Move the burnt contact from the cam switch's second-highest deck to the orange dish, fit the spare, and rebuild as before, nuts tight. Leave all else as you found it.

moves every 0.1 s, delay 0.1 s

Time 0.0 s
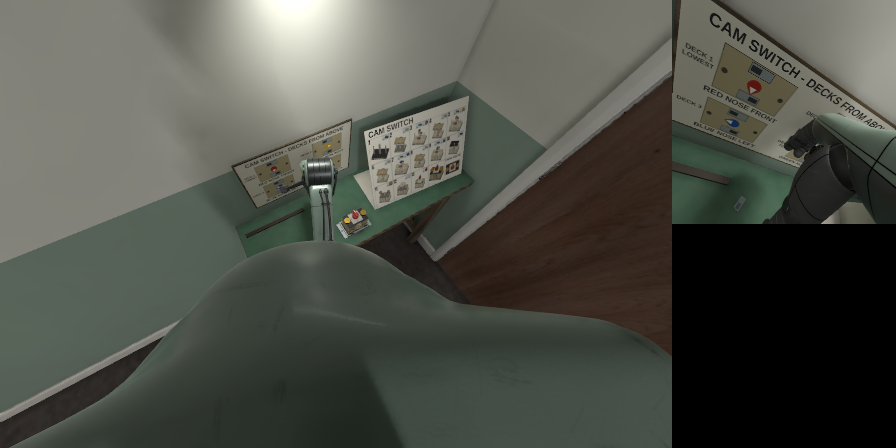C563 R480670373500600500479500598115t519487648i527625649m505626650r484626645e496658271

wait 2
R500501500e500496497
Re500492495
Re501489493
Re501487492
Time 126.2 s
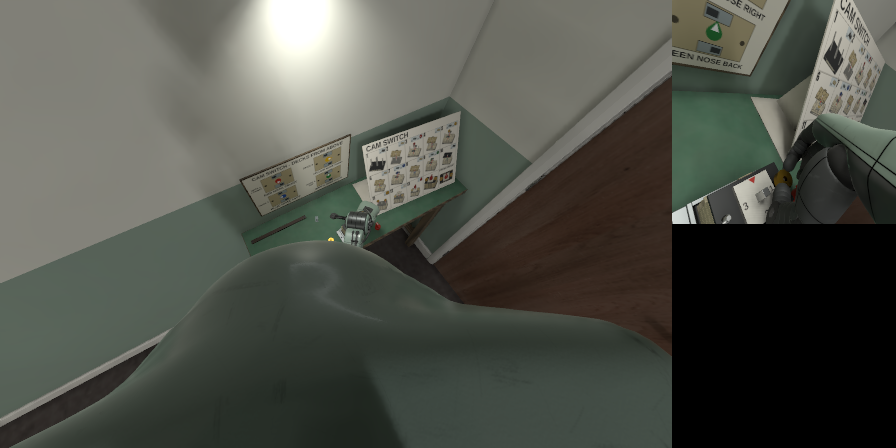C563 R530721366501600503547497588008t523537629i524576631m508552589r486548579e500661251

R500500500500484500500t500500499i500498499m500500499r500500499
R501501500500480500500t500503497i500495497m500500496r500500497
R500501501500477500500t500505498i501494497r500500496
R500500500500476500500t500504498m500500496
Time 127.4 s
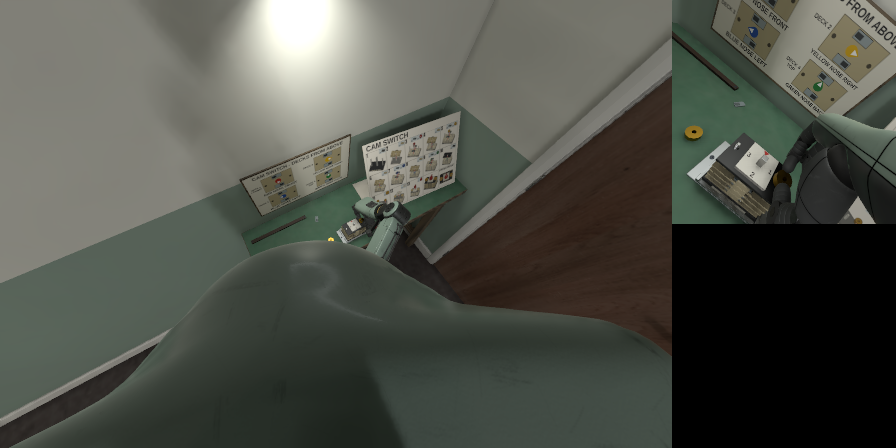C563 R530721367498600502438497579007t522537628i524574630m508552577r486550569e511658268

R500501500500462500500m500502499r500502498
R500501500499462500500
R500501500498462500500
R500501500499466499500
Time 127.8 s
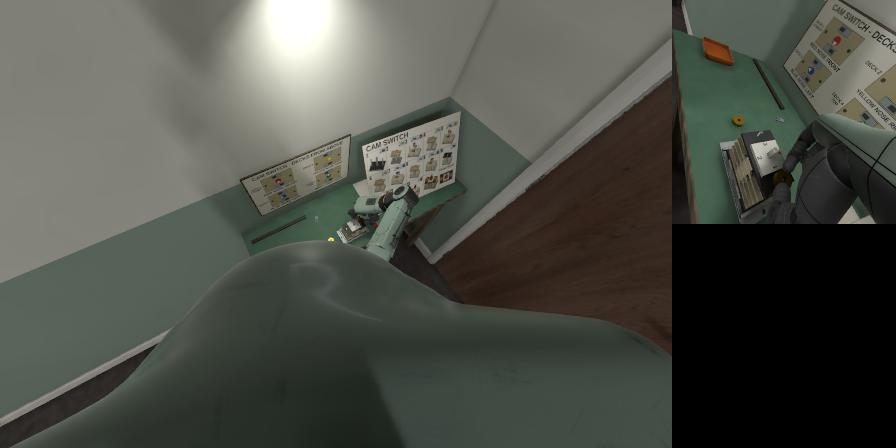C563 R530721367497600502405497531008t523537628i524574630m508554576r486552567e520651285

R500501500499473499500
R500501500499482500500
hold
hold
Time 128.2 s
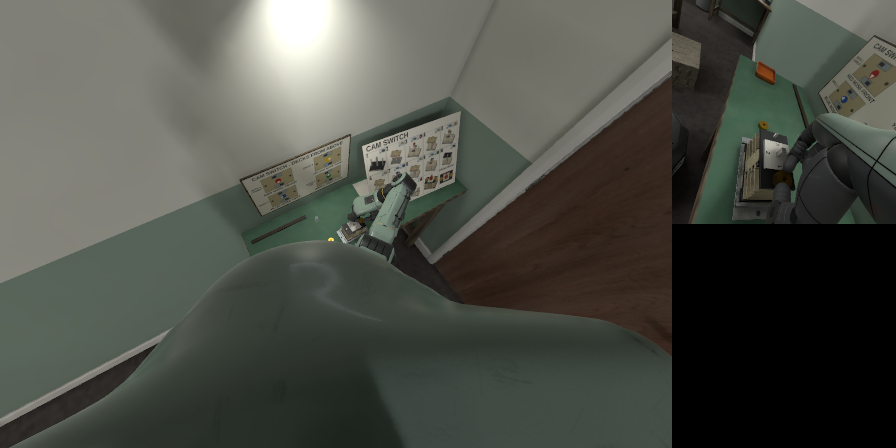C563 R529721367497600501400497496008t523537628i524574630m508555576r486552567e525643298

hold
Rt500503499i500497499
R500501500500502499500t501500500i500499500
R501501500500509499500t500499500i500501500
R501501500499517500500
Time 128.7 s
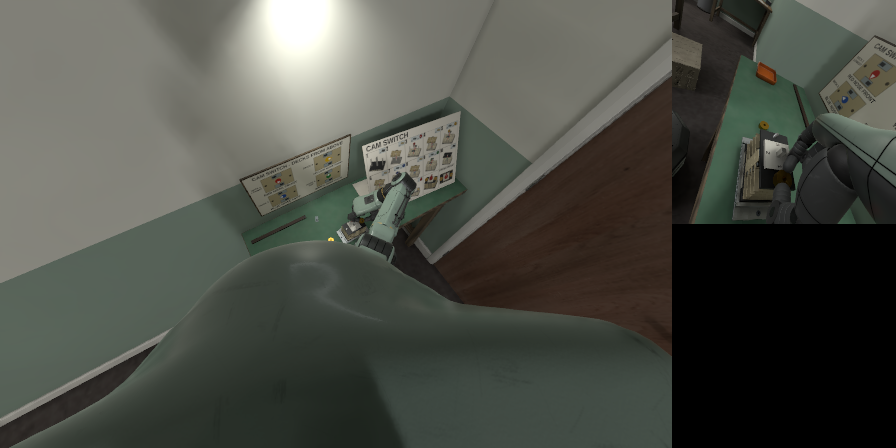C563 R529721367497600500400497497009t523537628i524574630m508555576r486552567e525643298

R501501500500527500500t500498500i500501500
R501501500500535500500t500498500i500502500
R501501499500538500500t500498500i500503500
R501500499501539500500
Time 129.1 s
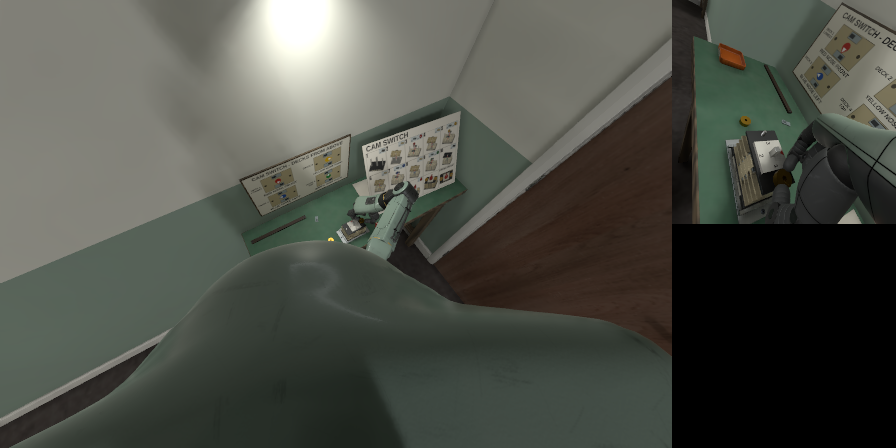C563 R530721367497600500406498535012t523534628i524576630m508555576r486552567e521650286

R500500499501538500500
R500500499501538500500i500501500m500499505r500498505
R500500499501536499500m500500507r500496508
R500500499501534499500i499501500m500500507r500497509
